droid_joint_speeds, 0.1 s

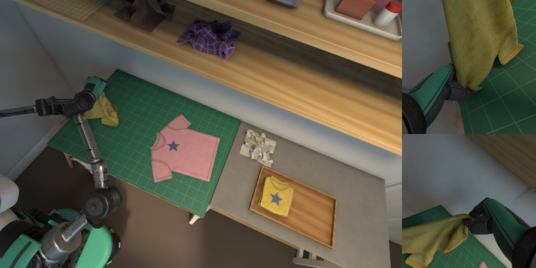R joints 144 32 -92 79 80 -53 37, 722 -60 290, 45 17 -88, 83 29 48, 0, tips 25 49 121, 15 61 126, 5 50 121, -12 52 122, -27 55 109. L joints 121 40 -90 95 67 -73 58, 672 114 30, 1 -3 -100, -100 0 -1, 0, tips 17 -44 124, 22 -52 126, 4 -52 128, -13 -47 121, -28 -49 109. Torso joints 79. Base. Camera 325 -625 1007, 48 9 -87, 39 -91 12

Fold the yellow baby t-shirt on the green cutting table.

[0.00, 0.00, 0.00, 0.00, 0.00, 0.00, 0.00, 1.00, 0.000, 0.000, 0.000, 0.000, 0.000, 0.000, 0.000, 0.000, 0.000, 0.000, 0.000, 0.000, 0.000, 0.000, 0.000, 0.00, 0.00, 0.00, 0.00, 0.00, 0.00, 0.00, 1.00, 0.000, 0.000, 0.000, 0.000, 0.000, 0.000, 0.000, 0.000, 0.000, 0.000, 0.000, 0.000, 0.000, 0.000, 0.000, 0.000, 0.000, 0.000, 0.00]
